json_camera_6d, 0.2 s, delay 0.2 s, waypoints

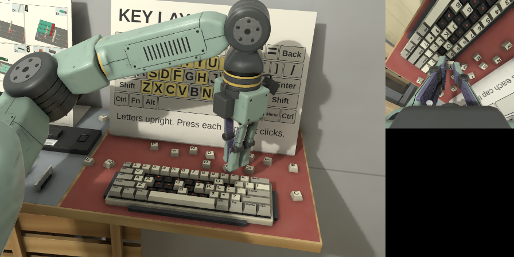R 77 51 722, -3 86 52, -59 -43 68, 14. Camera 474, 4 -86 -50
{"arm": {"position": [0.077, 0.051, 0.722], "rotation": [-0.810, 0.280, -0.516, -0.586, -0.435, 0.684], "gripper": 0.014}}

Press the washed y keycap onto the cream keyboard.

{"arm": {"position": [0.008, 0.057, 0.708], "rotation": [-0.281, 0.473, -0.835, -0.959, -0.171, 0.226], "gripper": 0.000}}
